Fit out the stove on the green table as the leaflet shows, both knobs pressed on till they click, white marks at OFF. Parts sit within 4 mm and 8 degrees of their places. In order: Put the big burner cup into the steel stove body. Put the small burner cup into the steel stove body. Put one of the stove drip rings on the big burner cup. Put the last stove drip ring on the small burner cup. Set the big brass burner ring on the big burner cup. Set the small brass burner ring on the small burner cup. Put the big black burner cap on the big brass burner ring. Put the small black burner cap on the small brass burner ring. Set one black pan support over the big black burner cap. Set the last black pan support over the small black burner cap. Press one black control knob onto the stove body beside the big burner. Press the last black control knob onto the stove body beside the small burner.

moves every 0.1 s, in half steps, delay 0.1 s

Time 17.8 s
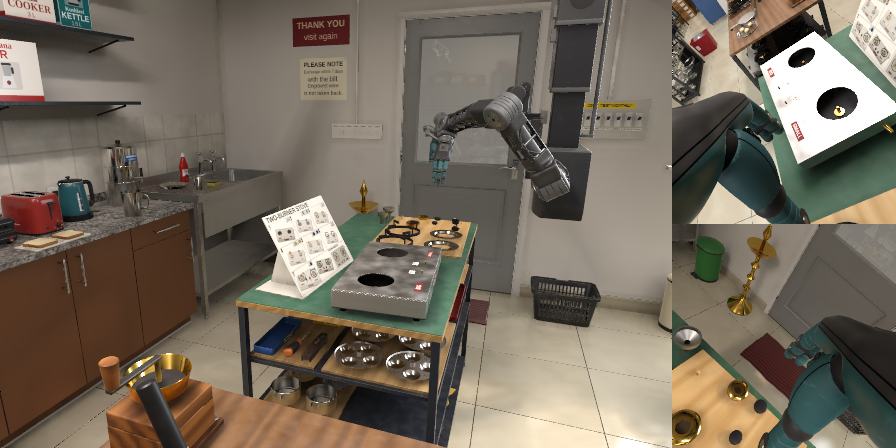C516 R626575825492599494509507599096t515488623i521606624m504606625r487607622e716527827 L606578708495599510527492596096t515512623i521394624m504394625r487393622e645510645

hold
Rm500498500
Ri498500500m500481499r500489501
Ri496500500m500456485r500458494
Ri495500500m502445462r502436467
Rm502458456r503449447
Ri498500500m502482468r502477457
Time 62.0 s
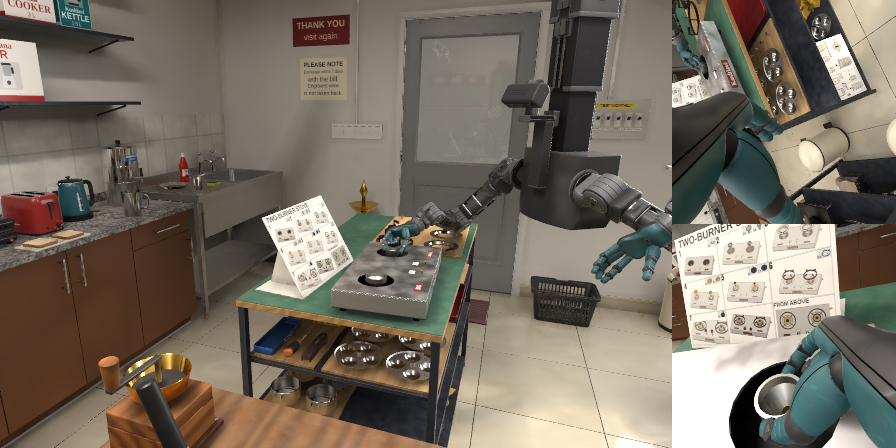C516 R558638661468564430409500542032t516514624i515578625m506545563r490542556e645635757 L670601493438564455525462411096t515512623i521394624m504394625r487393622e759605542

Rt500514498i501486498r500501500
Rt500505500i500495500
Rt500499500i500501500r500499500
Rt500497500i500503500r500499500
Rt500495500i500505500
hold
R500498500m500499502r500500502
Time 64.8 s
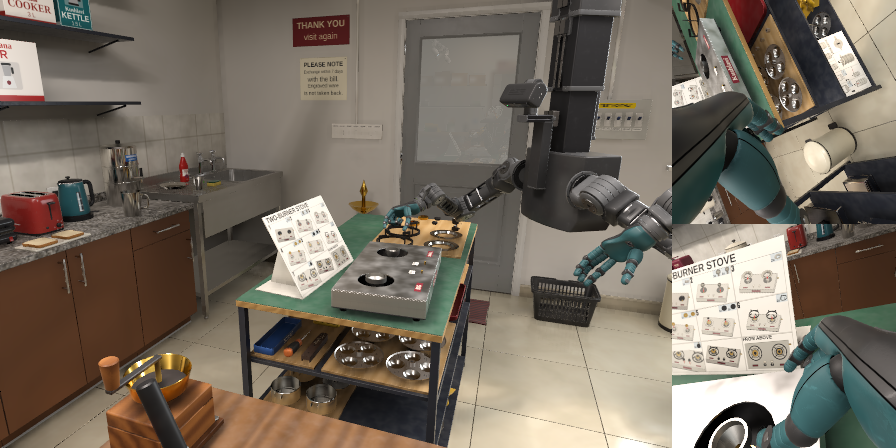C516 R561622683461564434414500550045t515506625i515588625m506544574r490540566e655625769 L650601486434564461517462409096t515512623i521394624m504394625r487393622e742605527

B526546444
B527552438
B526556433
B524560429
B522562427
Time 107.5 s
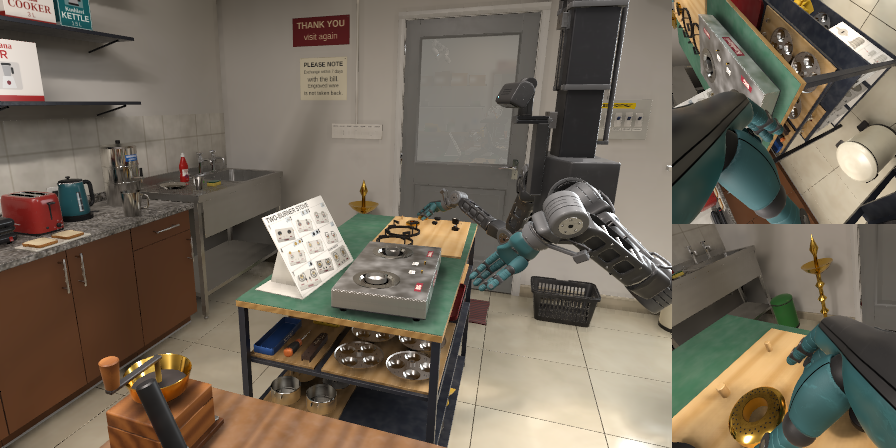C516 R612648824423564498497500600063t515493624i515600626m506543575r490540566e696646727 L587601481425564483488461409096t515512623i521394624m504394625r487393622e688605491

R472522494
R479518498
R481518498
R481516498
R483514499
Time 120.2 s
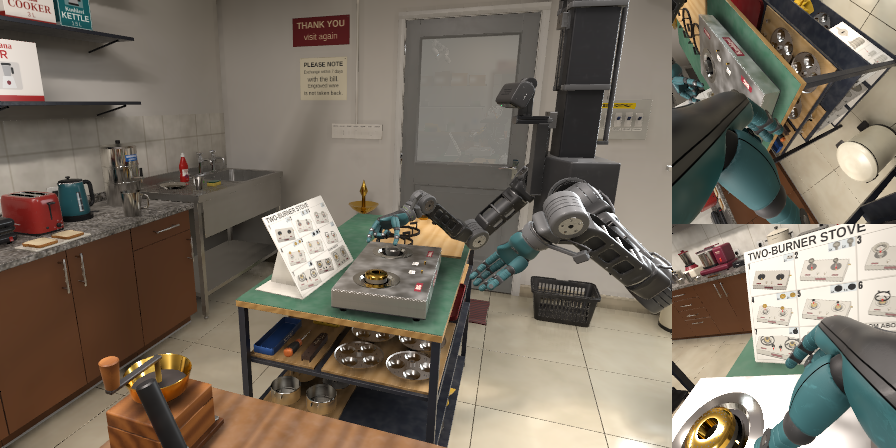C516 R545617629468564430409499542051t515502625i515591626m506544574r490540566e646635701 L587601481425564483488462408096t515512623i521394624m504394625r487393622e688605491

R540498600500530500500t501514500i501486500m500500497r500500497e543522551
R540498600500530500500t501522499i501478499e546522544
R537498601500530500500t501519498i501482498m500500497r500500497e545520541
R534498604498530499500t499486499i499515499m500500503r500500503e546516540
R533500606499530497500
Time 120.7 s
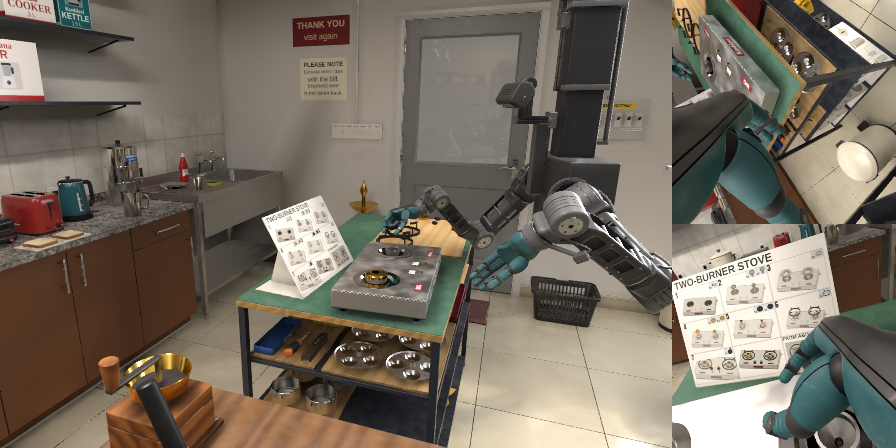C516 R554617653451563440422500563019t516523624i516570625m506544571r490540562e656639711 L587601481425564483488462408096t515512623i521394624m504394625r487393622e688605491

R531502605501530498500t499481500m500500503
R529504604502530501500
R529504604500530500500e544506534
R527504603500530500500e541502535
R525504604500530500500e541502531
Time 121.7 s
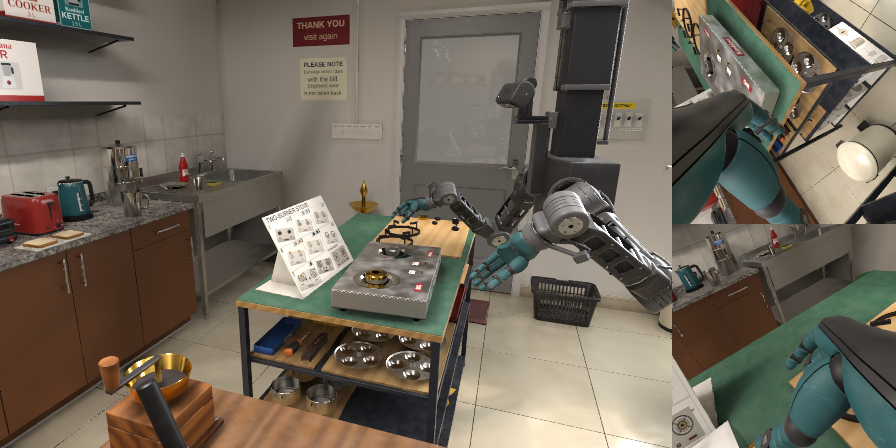C516 R570619712426563476469500595052t515501625i515593625m506544574r490540566e682642729 L587601481425564483488462408096t515512623i521394624m504394625r487393622e688605491

R538510599500530500500e545498517
R540510598500530500500e544498515
R541508596500530500500e543498512
R544508595502530501500e541498511
R546510594502532501500e542498509
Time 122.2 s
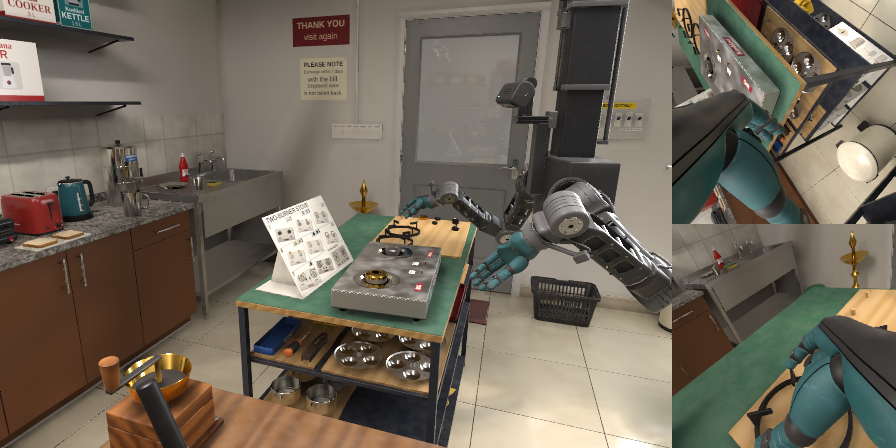C516 R581621739422563497496500600052t515501625i515593625m506544574r490540566e694642733 L587601481425564483488462408096t515512623i521394624m504394625r487393622e688605491

R552510592500530500500e541498505
R552510592500530500500e540498502
R554512591503530499500e537498501
R555512589503530499500e535498500
R556512587500530500500e532498496
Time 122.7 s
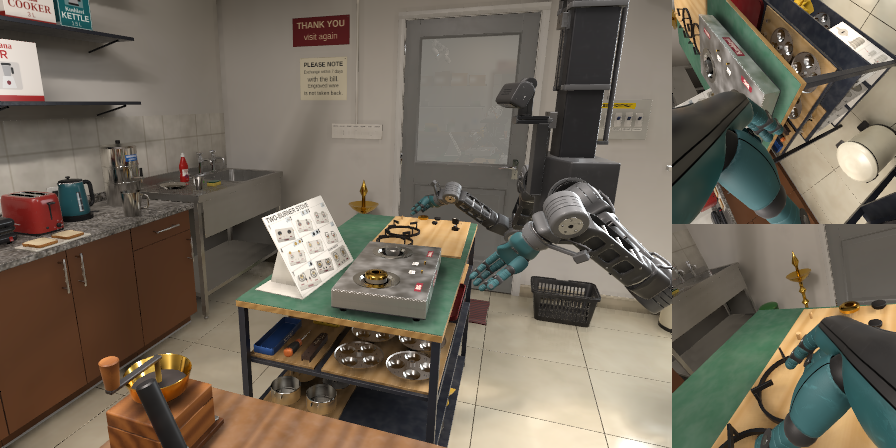C516 R596624764424563518523499597052t515501625i515593625m506544574r490541566e705641734 L587601481425564483488462408096t515512623i521394624m504394625r487393622e688605491

R556512587500530500500e528498495
R555512589500530500500e523500497
R554514591500530500500e518500499
R552516590502530501500e513500499
R551516589502530501500e509498500
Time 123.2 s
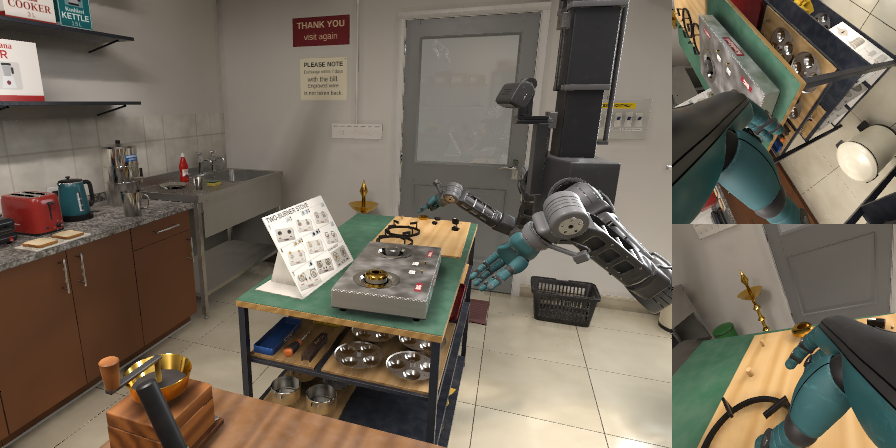C516 R611628789432562538548500588052t515501625i515593625m506544574r490541566e711641733 L587601481425564483488462408096t515512623i521394624m504394625r487393622e688605491

R550518591500530500500e501498503
R549518593500530500500e498496506
R547518592503530499500e492496509
R545520593503530499500e486494512
R543520593500530500500e482492516
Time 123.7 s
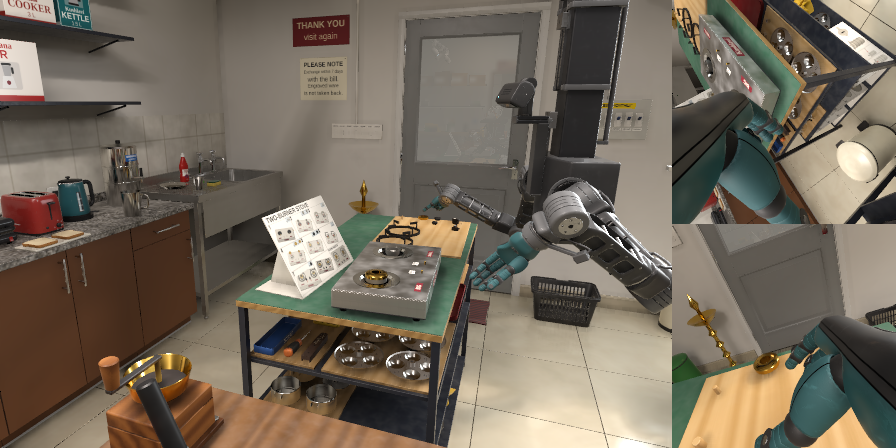C516 R623632811443562553568499573052t515501625i515593625m506544574r490541566e711640734 L587601481425564483488462408096t515512623i521394624m504394625r487393622e688605491

R541520592500528500500e479490519
R539520587502526501500e477490518
R534520578502524501500e475488518
R525514559500518500500e478488516
R516510539500512500500e484492513
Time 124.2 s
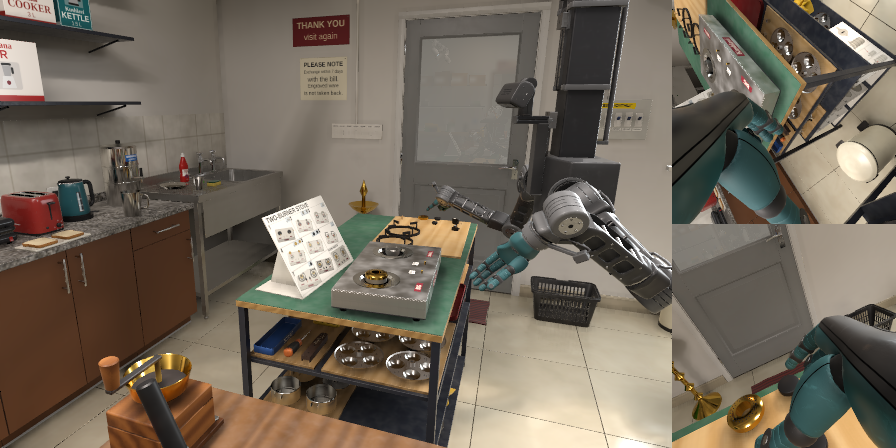C516 R634638835457562566584500554052t515501625i515593625m506544574r490541566e704637740 L587601481425564483488462408096t515512623i521394624m504394625r487393622e688605491

R507506518e492496508
hold
R501500498500502500500
hold
hold
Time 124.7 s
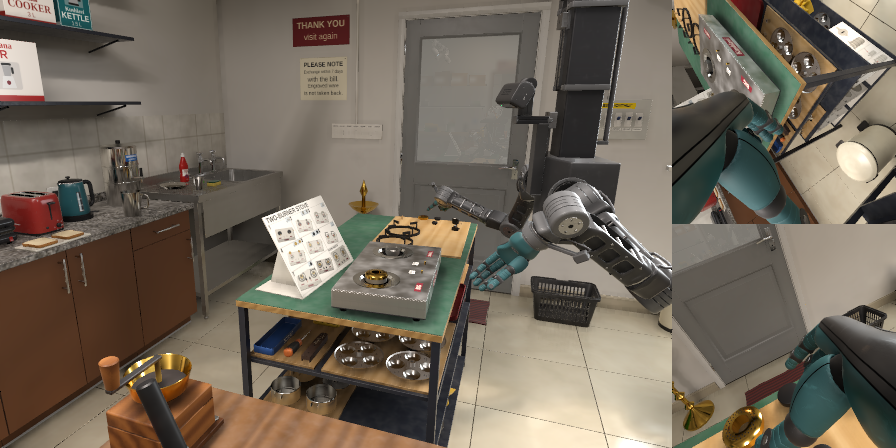C516 R635639838459562567586500552052t515501625i515593625m506544574r490541566e703636740 L587601481425564483488462408096t515512623i521394624m504394625r487393622e688605491

R492510509
R485520520
R477528529
R470534535
R469538537501500498500
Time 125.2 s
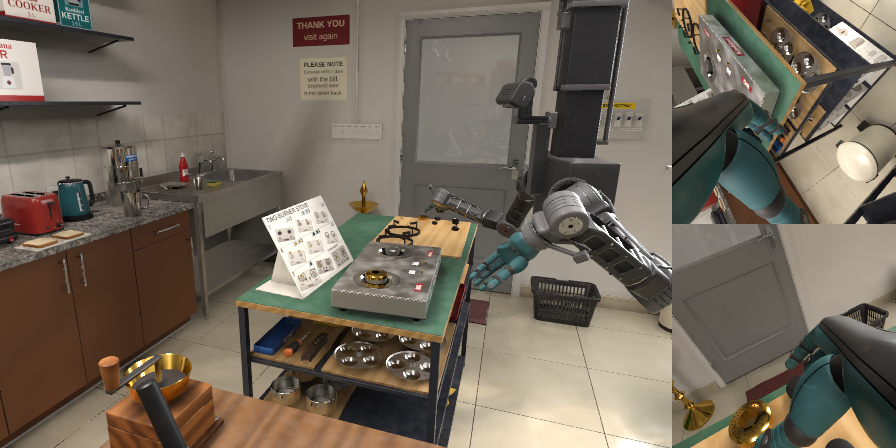C516 R631645844460562567586500551052t515501625i515593625m506544574r490541566e698635742 L587601481425564483488462409096t515512623i521394624m504394625r487393622e688605491

R472536536
R479528528
R485520520
R489518515
R489518515
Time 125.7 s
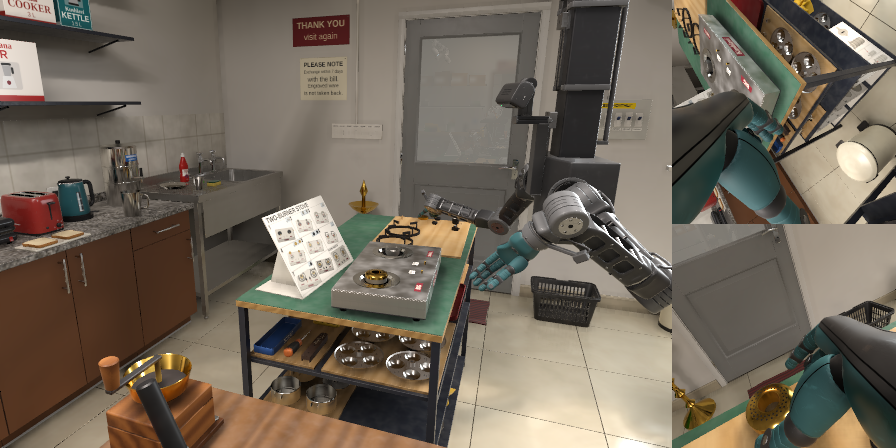C516 R625652851460562568586499551052t515501625i515593625m506544574r490541566e690632744 L587601481425564483488462409096t515512623i521394624m504394625r487393622e688605491

R491516516
R492514514
R496510509
hold
hold
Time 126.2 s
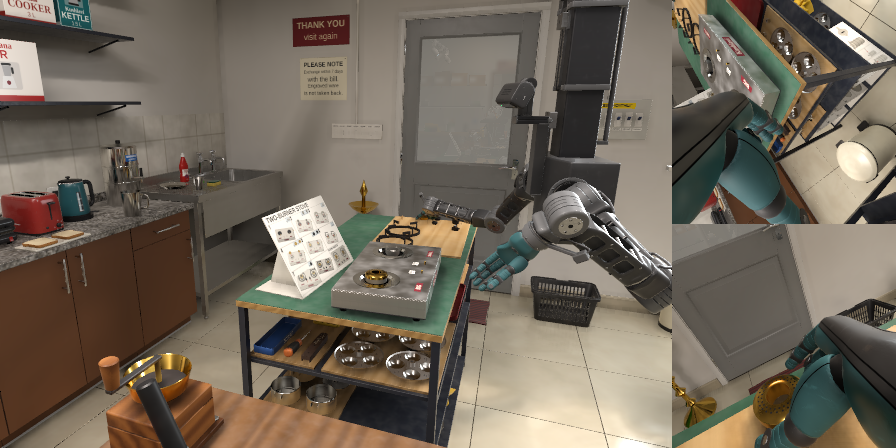C516 R624655853460562568586499551052t515501625i515593625m506544574r490541566e687631745 L587601481425564483488462409096t515512623i521394624m504394625r487393622e688605491

hold
Rt500511500i500488500
hold
Rt500510500i500489500
Rt500509500i500489500
Rt500497500i500495500
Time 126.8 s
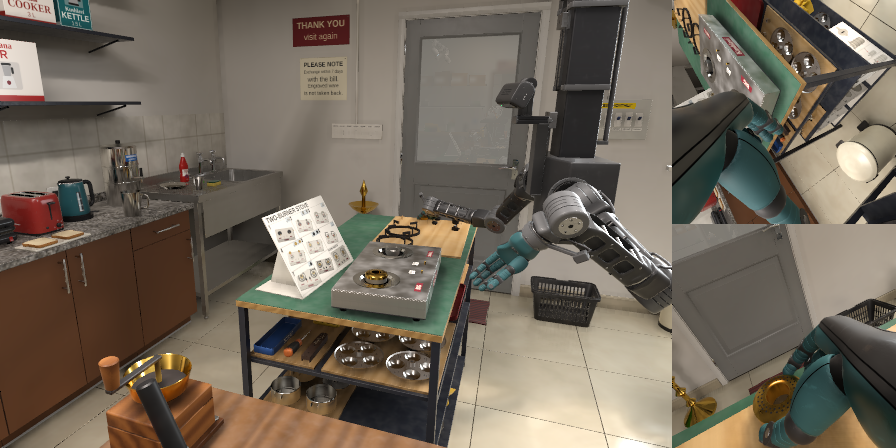C516 R624655853460562567586499551035t515511625i515579626m506544574r490541566e687631745 L587601481425564483488462408096t515512623i521394624m504394625r487393622e688605491

Rt501501500i501497500
Rt501511499i502489499m500500498r500500498
Rt501522497i502481496m500500497r500500497
Rt501524496i502478495m500500497
Rt501525495i502476494m500500497r500500497
R500490500m500500497r500500497
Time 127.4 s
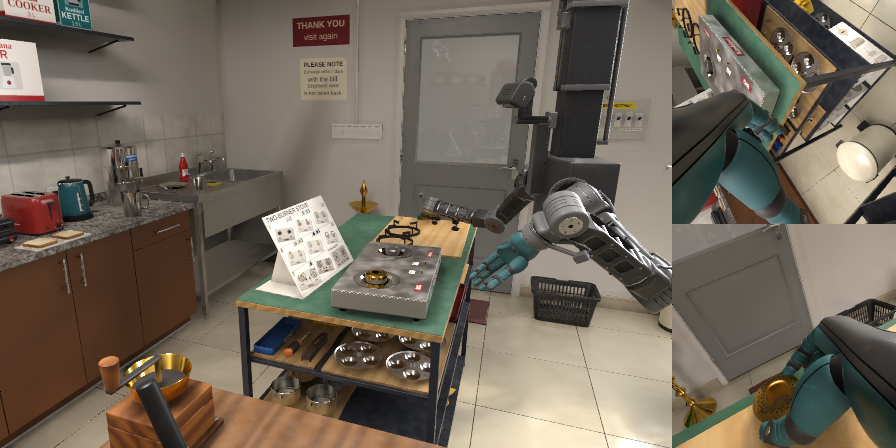C516 R624655853460562567586499551033t515512625i515577625m506544571r490541563e687631745 L587601481425564483488462408096t515512623i521394624m504394625r487393622e688605491

R498472499m500500497e508492508
R497452492500496500500t502525496m500500497r500500497
R494442480500492500500
R487448455500486500500m500500497r500501497
R478460425500478500500
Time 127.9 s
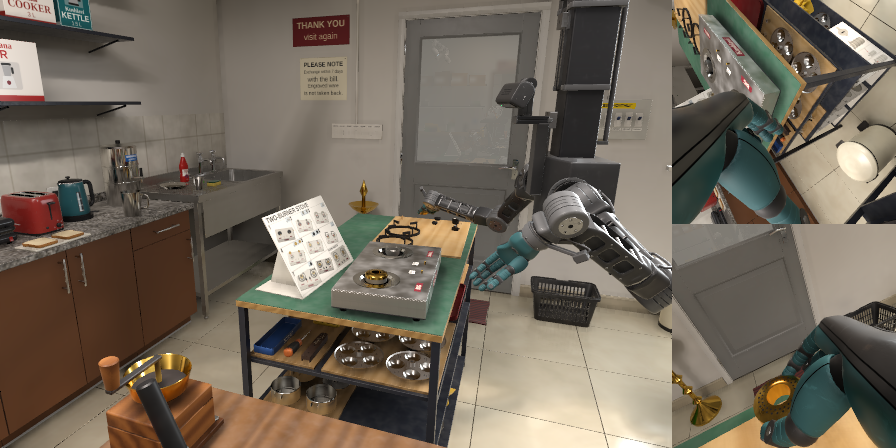C516 R623645850457562566584499555033t514512624i514577625m506544567r490541559e689631746 L587601481425564483488462408096t515512623i521394624m504394625r487393622e688605491

R473470406498472499500m500500497r500501498e549526478
R473472401498470499500e551522478
R470472402499468502500m500501498r500501499e544518478
R469474401499468502500e541516476
R468480399500468500500e536514478
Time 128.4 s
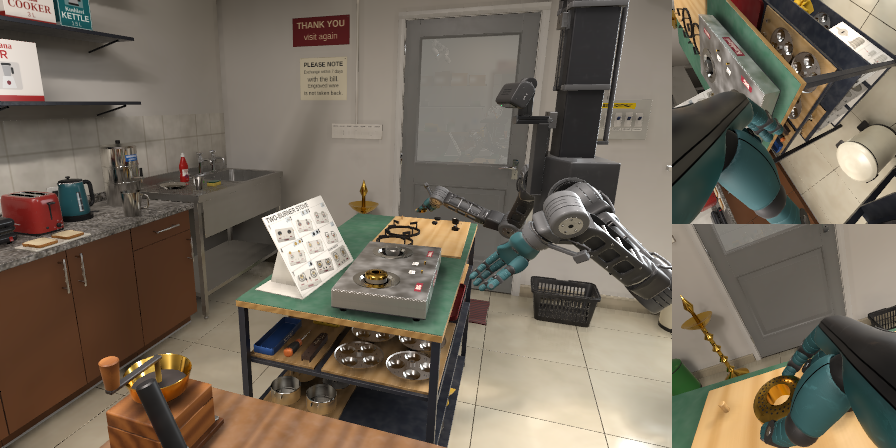C516 R615637825442562552567500575034t514512624i514577625m506544563r490542557e701637740 L587601481425564483488462408096t515512623i521394624m504394625r487393622e688605491

R468482399500468500500e532512481
R468484399499468502500e529510484
R468484399497468501500e525506487
R466486398498466499500e522504490
R465486400500466500500e517502490
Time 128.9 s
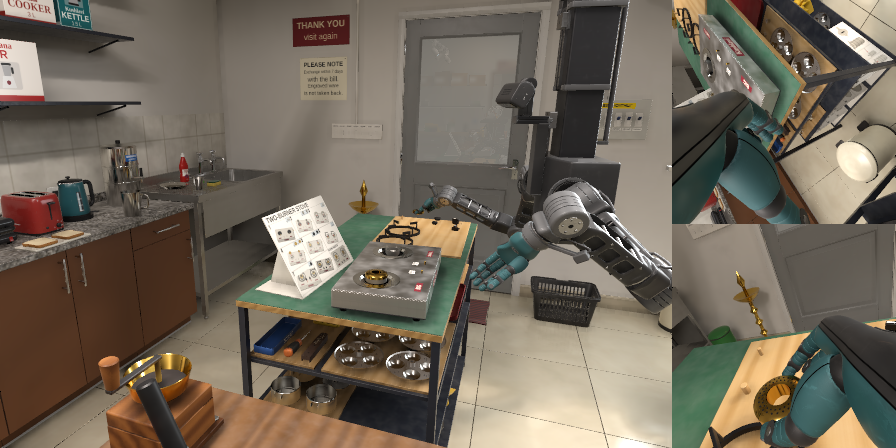C516 R606632797429562533543500590034t514512624i514577625m506545563r490543556e709639736 L587601481425564483488462409096t515512623i521394624m504394625r487393622e688605491

R465486400500468500500e511502494
R465486400500468500500e505500498
R462486401500468500500e502500501
R462488401497468501500e495500502
R460488402497468501500e488500503
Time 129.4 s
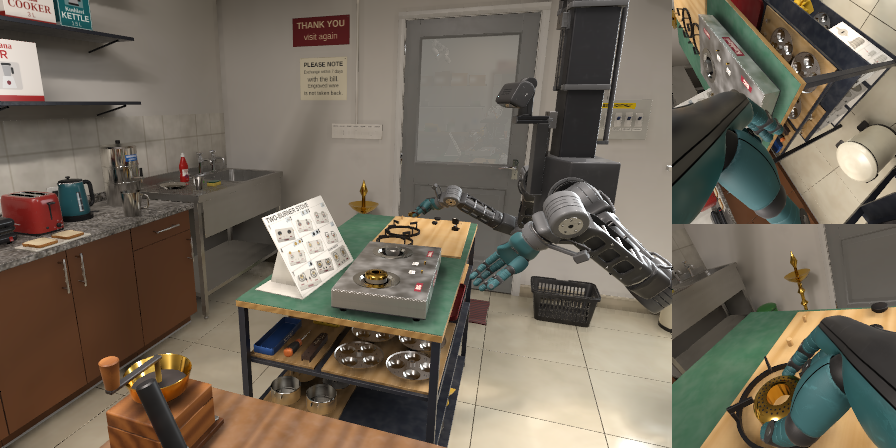C516 R596629769423563512514499599034t514512624i514577625m506545563r490543556e712640734 L587601481425564483488462409096t515512623i521394624m504394625r487393622e688605491

R457488403500468500500e482500505
R457486403500468500500e475498507
R455488402498468499500e469500506
R455490402499468502500e463500504
R455490402499468502500e462502503
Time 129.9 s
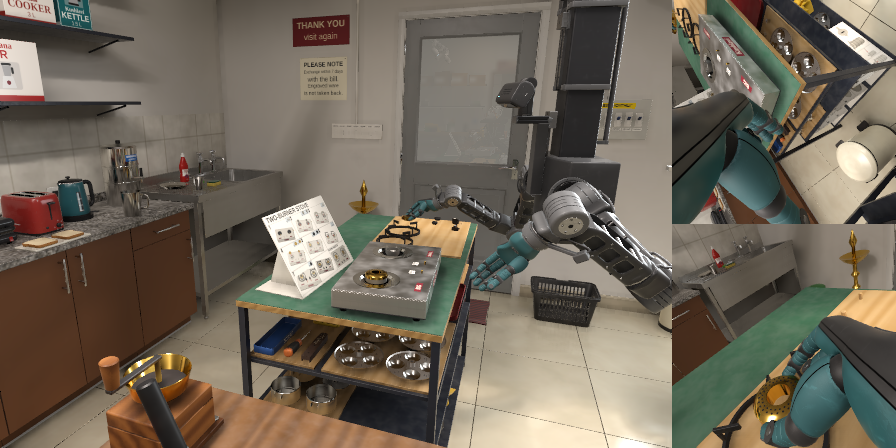C516 R583626740423562487483500598034t514512624i514577625m506545563r490543556e704640736 L587601481425564483488461409096t515512623i521394624m504394625r487393622e688605491

R460492402498468499500e459502500
R462492401498468499500e458502497
R465496400500468500500e461502494
R470496398500468500500e462504492
R475498396499466502500e462504488
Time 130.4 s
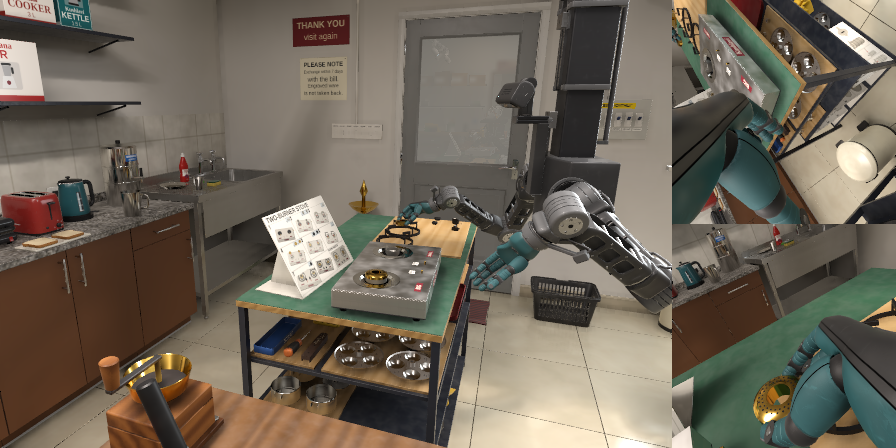C516 R573625712430563465455500589034t514512624i514577625m506545563r490543556e693641734 L587601481425564483488461409096t515512623i521394624m504394625r487393622e688605491

R478498395497466501500e462506486
R484500397498468499500e465504485
R488500406500472500500e470504485
R494502423500476500500e476504485
R497502446500482500500e482504490
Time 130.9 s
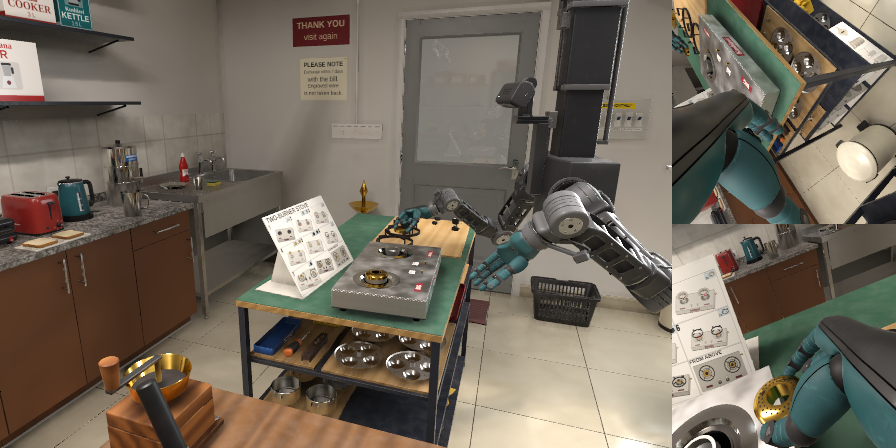C516 R569625687441563449434500575034t514512624i514577625m506545563r490543556e685642731 L587601481425564483488461409096t515512623i521394624m504394625r487393622e688605491

R499500467498490499500e492502494
hold
hold
hold
hold
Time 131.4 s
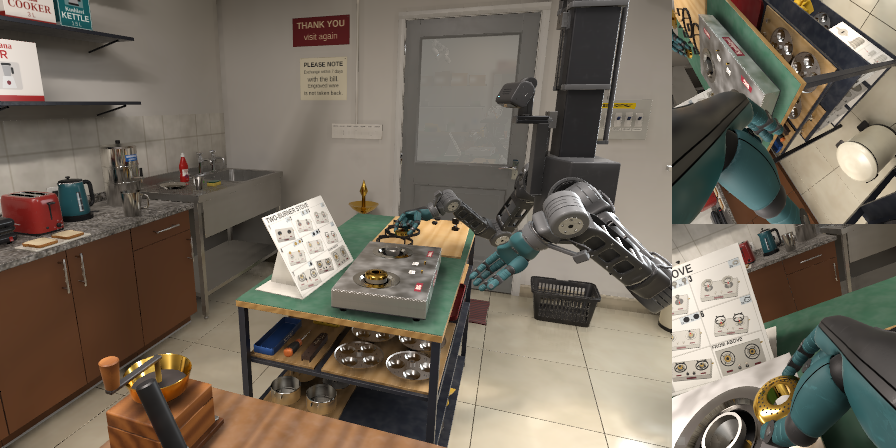C516 R569625681445562445430501571034t514512624i514577625m506545563r490543556e682642729 L587601481425564483488462409096t515512623i521394624m504394625r487393622e688605491

R492502488
R484506471
R474510454
R466512442
R463512434
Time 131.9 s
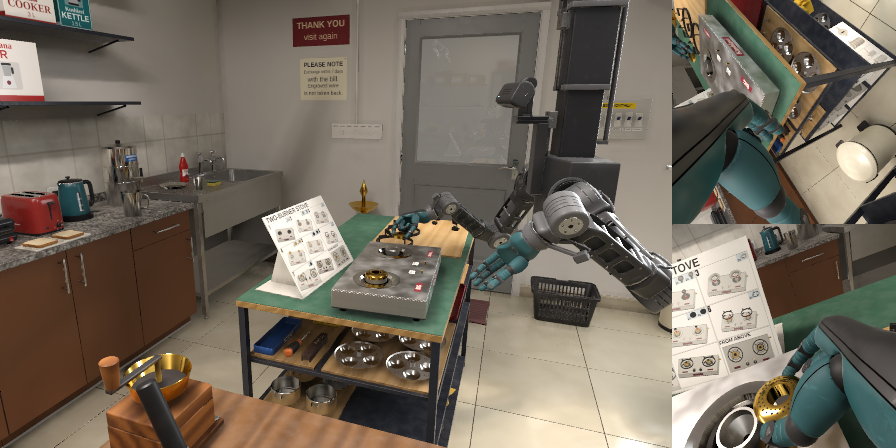C516 R564627673445563445430501571034t514512624i514577625m506545563r490543556e676644722 L587601481425564483488461409096t515512623i521394624m504394625r487393622e688605491

R465514435e460506457
R474518449
R481522468
R492520483
R498518495
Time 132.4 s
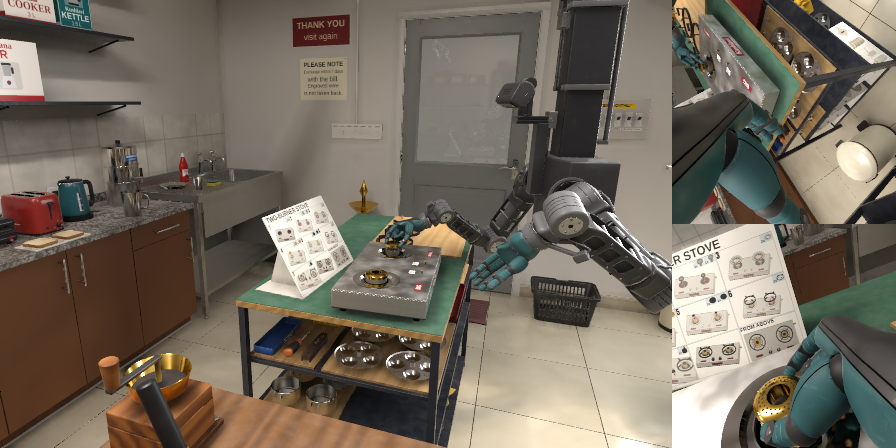C516 R558632661445563445430501571034t514512624i514577625m506545563r490543556e670645715 L587601481425564483488461409096t515512623i521394624m504394625r487393622e688605491

R500514500
R501512503
hold
hold
hold
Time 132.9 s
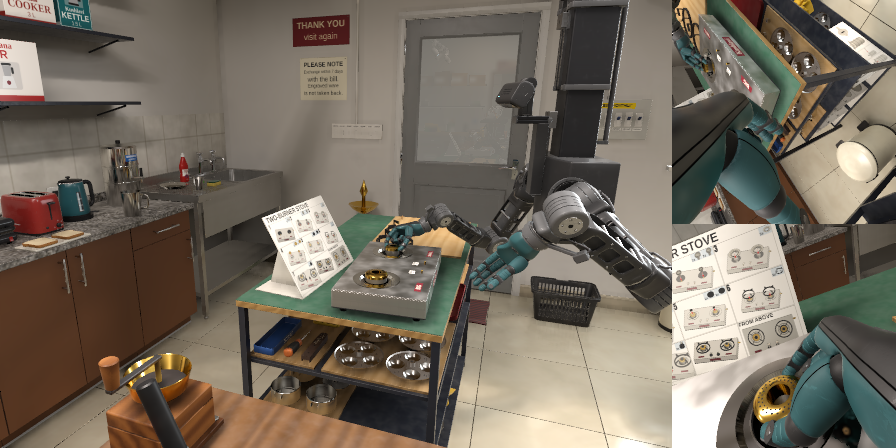C516 R558635661445562445430501571034t514512624i514577625m506545563r490543556e672646714 L587601481425564483488462409096t515512623i521394624m504394625r487393622e688605491

R500500500
Rt502519498i502482497
Rt501506500i501494500
R500500500t500499500i500501500
Rt500497500i500503500
Rt500495500i500505500
Rt500497500i500506500m500499505r500499504
Rt501500500i500504500m500498507r500498506
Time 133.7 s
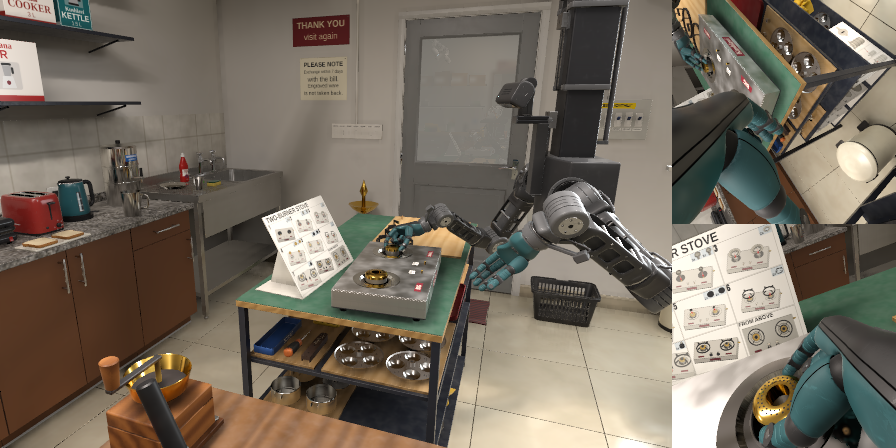C516 R558635661445562445430501571041t514507624i515581625m506545563r490543556e672646714 L587601481425564483488462408096t515512623i521394624m504394625r487393622e688605491

Rt501502500m500498508r500498507
R502498501t501497500i501506500m500500506r500499505
R509486508m500501504r500500504
R517474521i500505500r500500502
R525464533
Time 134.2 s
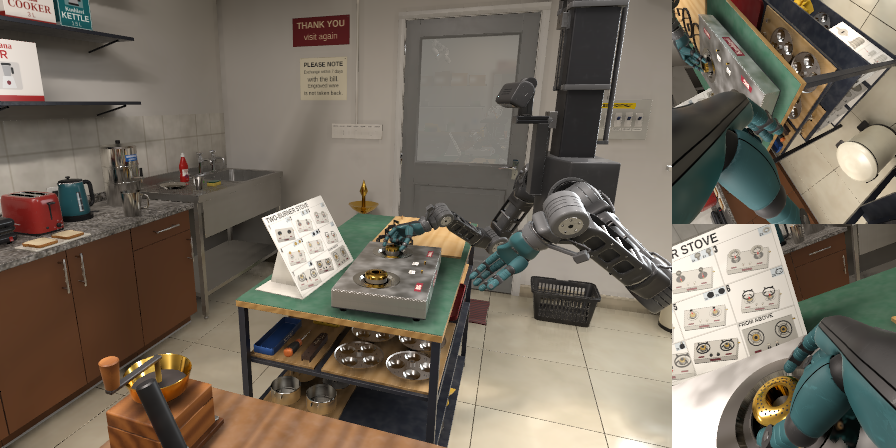C516 R559633662445562445430501571046t515505624i515589625m506543573r490540565e672646716 L587601481425564483488462409096t515512623i521394624m504394625r487393622e688605491

R532458542m500500501
R537454551e517486547
R537454555
R531462548
R522474534
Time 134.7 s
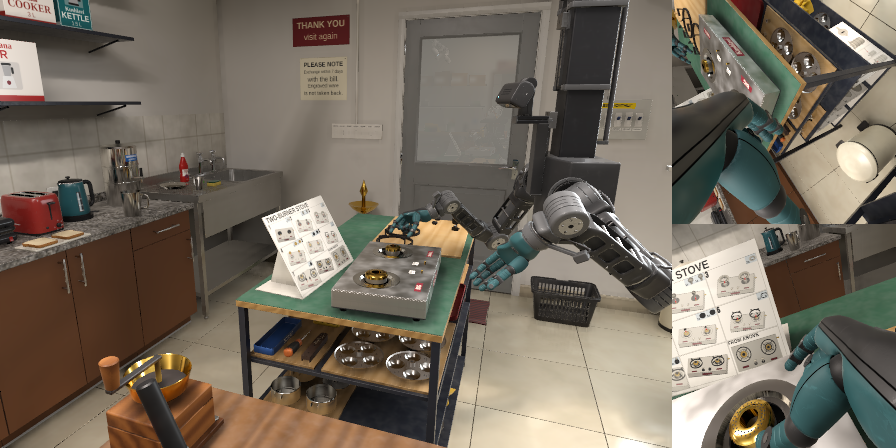C516 R567623673444562445430501571048t515504624i515590625m506544574r490540566e676644724 L587601481425564483488462408096t515512623i521394624m504394625r487393622e688605491

R511486516
hold
hold
hold
R499500517500504500500t500505500i500495500
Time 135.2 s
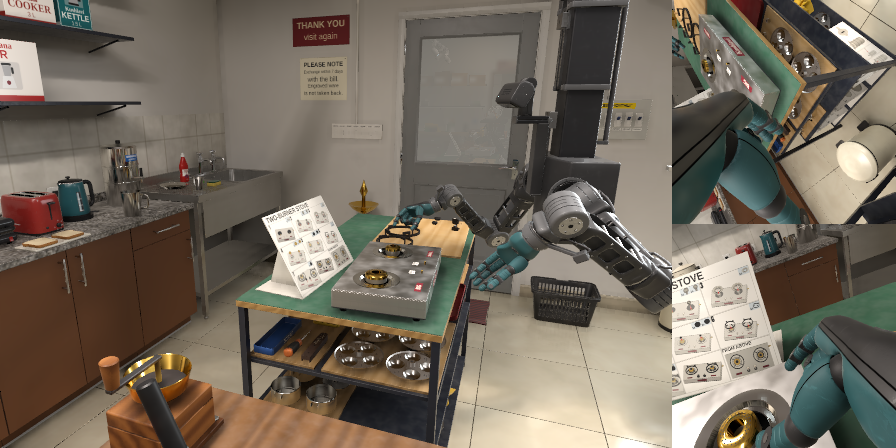C516 R570619678445562445430501571048t515504624i515590625m506544574r490540566e678642727 L587601481425564483488462408096t515512623i521394624m504394625r487393622e688605491

R499498539500508500500
R499496563502514501500
R501496583502520501500t499500500i500499500
R506498596500524500500t500506500i501493500m500500499e533490530
R511498605500524500500t500502500i500497500m499500500
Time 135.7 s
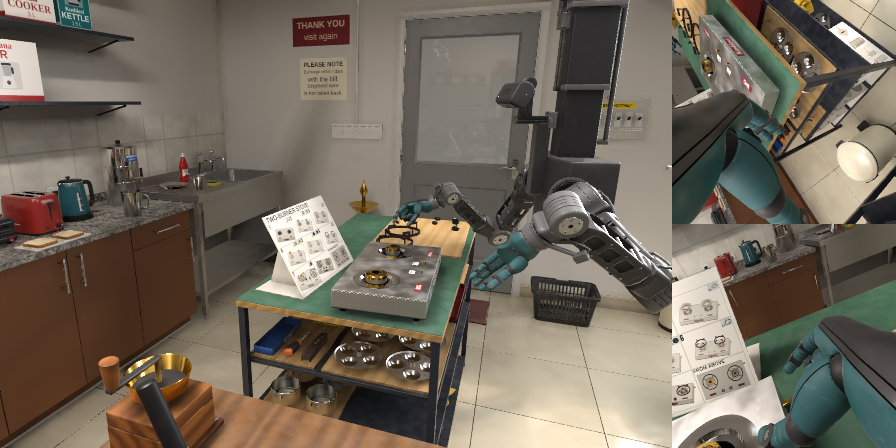C516 R570618693438562452439500579041t515508624i515585625m506544574r490540566e681642730 L587601481425564483488462408096t515512623i521394624m504394625r487393622e688605491

R517500607500524500500t501508500i501492500m500500499r500500499
R522502605500524500500t500499500i500502500m500500501r500500501
R527504603500526500500t500499500e548490521
R532504603502524501500r500500501e550490520
R537504601503524499500e553492514
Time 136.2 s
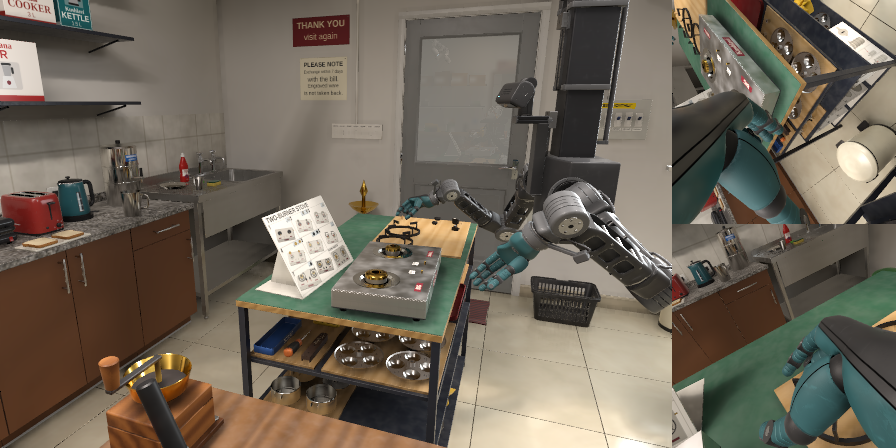C516 R576619724428562468460500591037t515511625i515583625m506544575r490540566e696638738 L587601481425564483488462408096t515512623i521394624m504394625r487393622e688605491

R542506599501522498500e555494509
R545508598500522500500e557494505
R547510597500522500500e555496500
R550508596500524500500e551498494
R554508593500524500500e549500488
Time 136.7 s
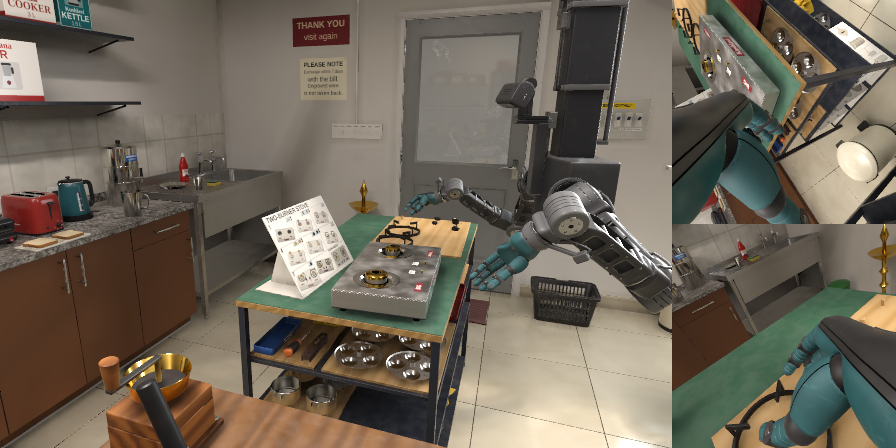C516 R587620748424562481477501597037t515511625i515583625m506544575r490540566e708637739 L587601481425564483488462408096t515512623i521394624m504394625r487393622e688605491

R556510592502524501500e546502485
R560512589503522499500e543502481
R563512586501524498500e541502481
R566512583500524500500e538502477
R569512582500524500500e536504476
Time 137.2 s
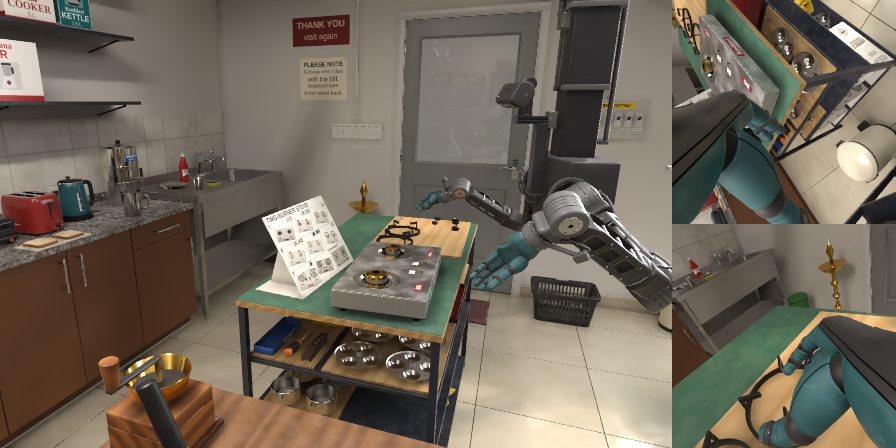C516 R605624775422562500500500600037t515511625i515583625m506544575r490540566e722637734 L587601481425564483488462408096t515512623i521394624m504394625r487393622e688605491

R572512579500526500500e535504474
R577512575500526500500e533504473
R578514571501526498500e532504472
R578516571501526498500e526504474
R577516573502526501500e521504476
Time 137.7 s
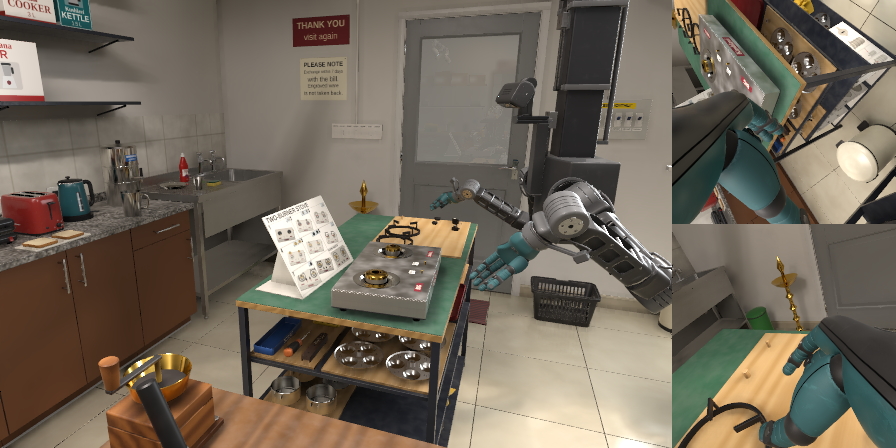C516 R624627794424563516520500598037t515511625i515583625m506544575r490540566e729638728 L587601481425564483488462408096t515512623i521394624m504394625r487393622e688605491

R577518575502526501500e517504481
R574518576500524500500e510502487
R568520580500524500500e501502494
R565522581501526498500e496502500
R562524583501526498500e491502507
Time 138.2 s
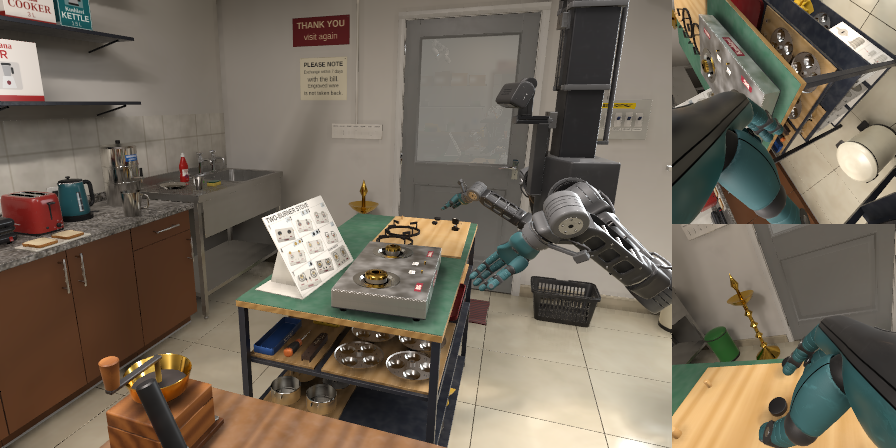C516 R645633817430563534544500590037t515511625i515583625m506544575r490540566e733639724 L587601481425564483488462408096t515512623i521394624m504394625r487393622e688605491

R559522584500526500500e486500512
R553522579500524500500e485498515
R543520571500520500500e482498516
R533518556503516499500e485500515
R521512537501512498500
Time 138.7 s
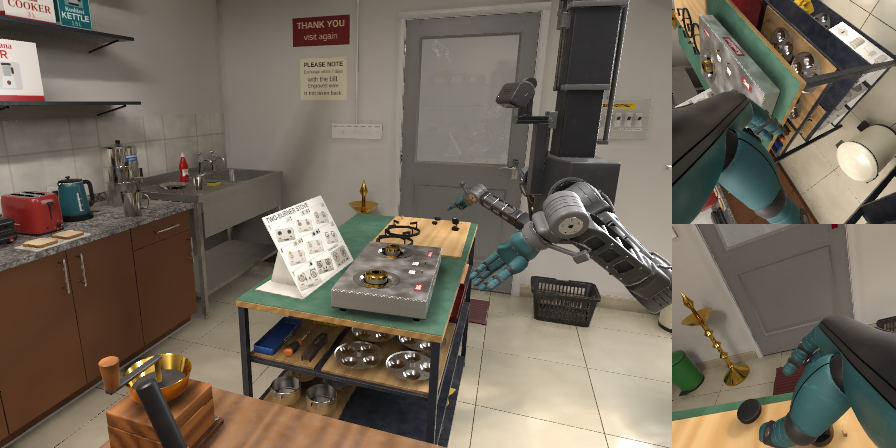C516 R659638837438563547560500580037t515511625i515583625m506544575r490540566e729638728 L587601481425564483488462408096t515512623i521394624m504394625r487393622e688605491

R510506517500506500500
hold
R502502501
hold
R497502501
